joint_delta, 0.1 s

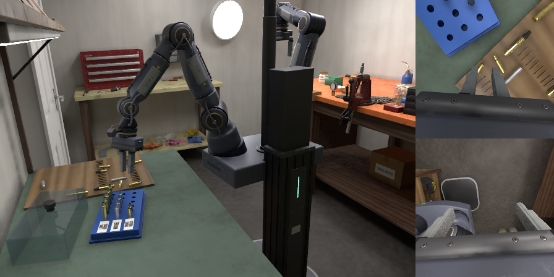R joints 50 -13 38 80 -12 105 -17, 302 -347 408, 0 0 -100, 0 -100 0, 110. L joints 59 4 -32 114 -6 34 37, 42 582 79, -10 15 -98, 84 54 0, 24. Torso joints 528. Base. Camera -1065 839 547, 84 -45 -31, -48 -87 -4

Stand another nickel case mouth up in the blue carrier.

L437489510578291340568500 B500500500
